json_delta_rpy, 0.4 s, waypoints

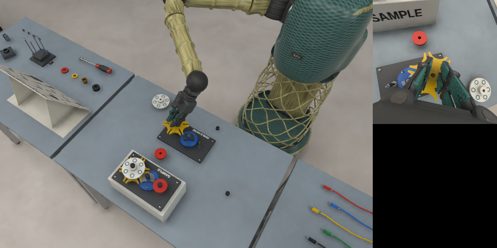R 838 -234 123, 44 -17 -88, -38 -92 -1, 21. Camera 1325 259 1173, -41 -35 -84, -65 76 0

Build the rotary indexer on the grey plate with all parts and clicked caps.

{"arm": {"position": {"x": 0.6, "y": 0.7, "z": -14.2}, "grip": 0.00}}
